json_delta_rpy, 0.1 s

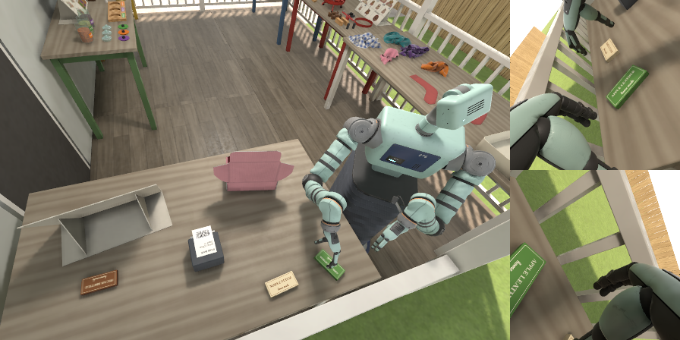R 592 -244 939, 21 -22 -95, 72 69 0, 79, tips 13 -6 105, 18 85 105, 4 85 105. L 460 -40 940, 2 3 -100, -86 50 0, 78, tips 13 6 105, 18 -85 106, 4 -85 106. Base. Camera 1000 -438 1839, -59 -15 -79, -34 94 7

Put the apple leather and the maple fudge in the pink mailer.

{"right": {"position": {"x": 16.2, "y": -13.8, "z": -6.2}}}
